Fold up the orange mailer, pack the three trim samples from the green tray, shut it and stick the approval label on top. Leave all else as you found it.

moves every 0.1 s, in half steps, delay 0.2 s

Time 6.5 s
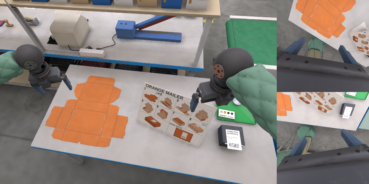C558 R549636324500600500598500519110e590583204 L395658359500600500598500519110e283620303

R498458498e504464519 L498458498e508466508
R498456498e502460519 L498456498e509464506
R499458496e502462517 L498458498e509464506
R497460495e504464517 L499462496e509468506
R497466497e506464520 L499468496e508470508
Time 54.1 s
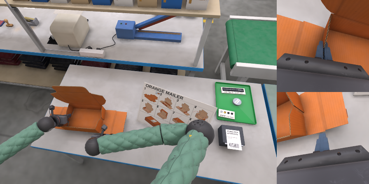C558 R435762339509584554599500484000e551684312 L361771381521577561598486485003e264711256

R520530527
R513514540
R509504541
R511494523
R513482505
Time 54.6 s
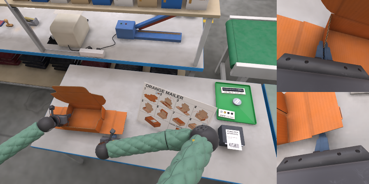C558 R443773344510579560599500484000e555686308 L360771381520577561598486485003e264711256

R507450497e509474506 L503508497503502505500
R494420501e503466515 L503508497504502511500
R472406506e488470524 L503508497505500515500
R457406509e474476533 L501510496504500519500
R448426511e462486539 L501512496501500521500
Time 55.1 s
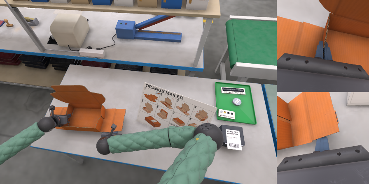C558 R444764348510579560599500484000e558680309 L361771381519576562598488485003e264711257

R449450515e459494538 L499512496502502519500
R449460517498500500500 L499512496501502513500
R449466517498500500515
R437474525496500501500
R430488535494500501537e435504543
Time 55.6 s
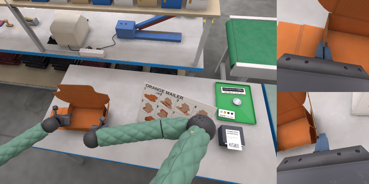C558 R432747351510580560599500484000e549676317 L362771381509577564599500486003e267712259

R445506543496500501500e445504533
R459522546497500505533e463510518 L509512490500506498500
R484538542
R500542535500500502519
R511544531
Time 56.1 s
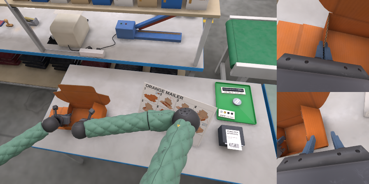C558 R418747361510582557599499484061e536678325 L361771382508577563599501486003e267711259

R516546530
R516546528e499512496
R515542524500500500485e496508499
R511538517e494512499
R508534512500500500460e490516498
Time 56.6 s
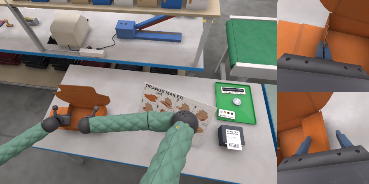C558 R420759370509582556599500484080e536682324 L361771382509577563599501486003e267711259

R503526505e488514499
R502518500500500498460
R502508498500500498472
R511504498500502498478
R511502496
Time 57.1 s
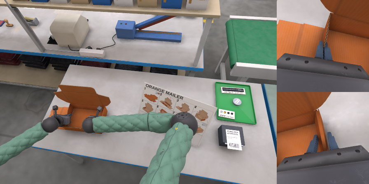C558 R421767373508582556599501485022e535684323 L361771381509577563599500485003e267711259

R511500496
R511500498
hold
R506502499
hold
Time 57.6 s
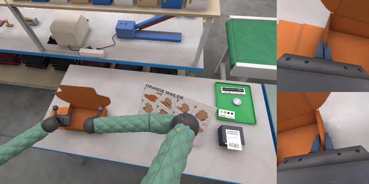C558 R422767373506582557599503485014e537684322 L361771381509577563599500485003e267711259

hold
R502512500498502498497
R500522500
R500532500
R500540500500502500508
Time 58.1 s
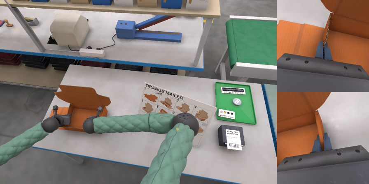C558 R422767373508582557599500485009e536684322 L361771381509577563599500485003e267711259

R502546500e486520499
R502536500e487514501
R502532500
R502536500
R502534502
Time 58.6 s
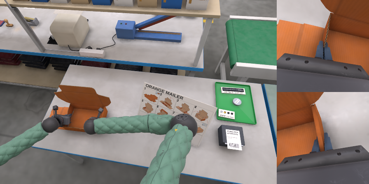C558 R422772373508583556599500485010e535686322 L361771381509577563599500485003e267711259

hold
hold
R501516504507500497490 L498504498502502498523
R501506504506500499500 L499498496502502498533
R501502504506502499500 L497488487
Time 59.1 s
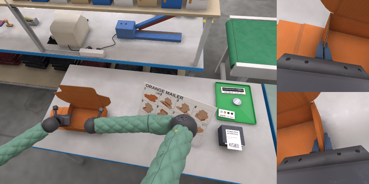C558 R422773372508584553599500484010e535686322 L361771381509577563599500485003e267711260

L496472474500502500500e484484496
L495448458494502501500e474470498
L492428445487500501500e471462502
L493424439485500503500e473460502
L493428443483500504500
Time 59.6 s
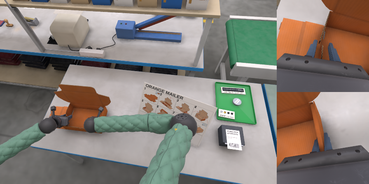C558 R422773373508585553599500484009e535686322 L360766377510579561599500484036e262708258

L495458466
R502504498504500499500 L499484487
hold
hold
R502502498507500504500 L479498483498500500486
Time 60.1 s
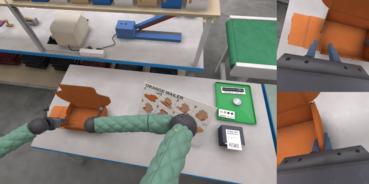C558 R422773373508584553599500484009e535686322 L359752366508585553599500485036e257701257

R502502498508500508500 L457502465496500501471
R502502498508500512500 L438510457
R502504498507500514500 L432520458498500500485
R502504498507498514500 L431540470504500499500e464490444
R502504498508498510500 L440560484511500498500e475502449
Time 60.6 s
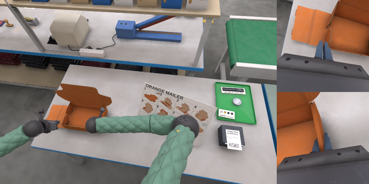C558 R423773373504584554598506483009e538686320 L351753360508586551599501485003e251698250

R502504498507500506500 L449570499513500497500
R500504498506500501500e493504503 L457566509513500497500
L472548522511500498500
L488530532506500499500
R502504498 L503516542
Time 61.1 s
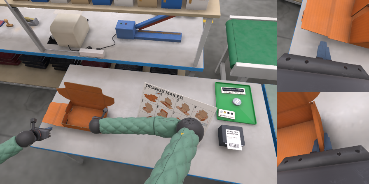C558 R423773373497584555598514484009e541686318 L334770357509580559599500484000e245700235

L507506543
L498494528
L491480510
R500502498506500493500 L494450501e491478512
R498502498505498487500 L507420497e490470518
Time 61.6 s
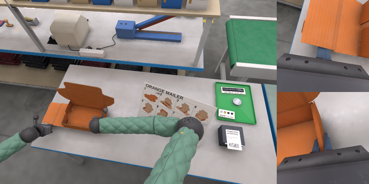C558 R423773373497584554598514484009e541686318 L333774367510579560599500484000e248702240

R498504500504498484500 L528406496e497474524
R500504498502498482500 L544408498e507484532
R500502498503498478500 L552428498e516494539
R500502498503496480500 L553448500
L555458500498500500500
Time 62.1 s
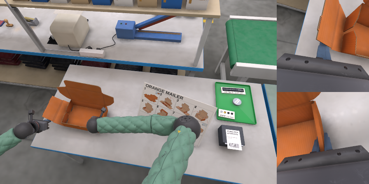C558 R423773373503584553598507482009e538686320 L337755366510579560599500484000e245695243

R500502498506496493500 L557462501496500501515
L569474505496500501500
L581486512494500501537e555518566
R499502496507492495500 L571504522e556518562
R492504492507492497500 L561524528497500497533
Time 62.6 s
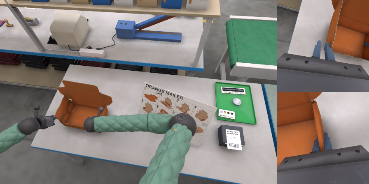C558 R422773373510585552598500481010e535686322 L352745367509581558599500484015e252697253

R495504495 L531540534
L513542534498500498519
L503544533
L497546532
L495546530
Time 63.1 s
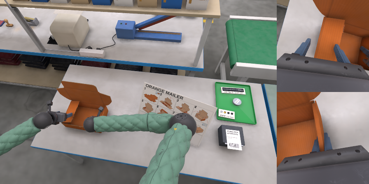C558 R422773373510585552598499483009e534686323 L363753377509582556599500484080e263703264

L496542526500500500485
L497538520e521510515
L497534514502498502460
L499524506502498502500
L498518500500500500463
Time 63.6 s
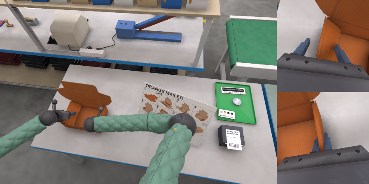C558 R422773373510585552598500483009e534686323 L363764383510582556599499484070e267706265

L497508497500500500500
L492504498500498502476
L490502500
L490500500
L492500500501498506500
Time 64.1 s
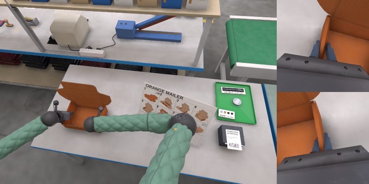C558 R422773373509585552599500483009e534686323 L363767384511582556599498484020e268707265

hold
hold
hold
L502512498500498502497
L502520498
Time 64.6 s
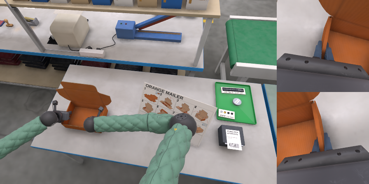C558 R422773373509585552599500483009e535686322 L361767384510582556599499484009e267707264

L502532498
L500542498498498502508
L500548498
L502538500
L502534500
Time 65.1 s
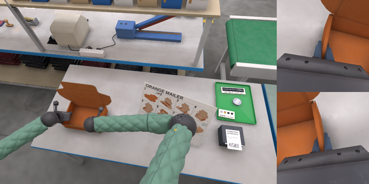C558 R422773373509585552599500483009e534686322 L361770384509582556599500483010e268708265

L502538500504498499500
hold
L502536502
hold
L502534502
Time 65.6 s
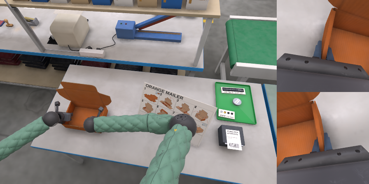C558 R422773373509585552598500483009e534686323 L361772384509584553599500484010e269708265

R500502498506496499516 L502530502509498498515e509516496
R500492498 L502510502
R501482496506498499518 L502488502509498498525
R502474490 L501476496
R498466481 L499466485
R495446470e503480507 L497444470
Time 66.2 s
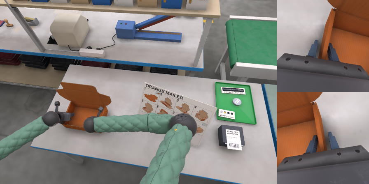C558 R422772373509584553599500483035e535686322 L361772384509584553599500484035e269708266

R492428463e502474511 L494424462504500501500
R491418461e502474511 L495418460
R494424464498498500504e504472509 L494426466500502500500
R514428474489488495500 L491438488494512507500
R536430479480478489508 L488450506491524514500
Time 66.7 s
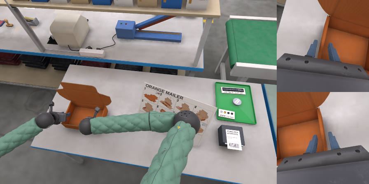C558 R421756366509583555599500484035e538680323 L360757377509582556599500484035e262703262

R545432482476474490500 L493458513488530516500
R550430481473474492505 L491454514488532516500e495444538
R552428481473472492500 L489454514489534514500e497444538
R551430483475470492506 L487454511489532512503
R555430486477470493500e549442476 L485456511489532512500
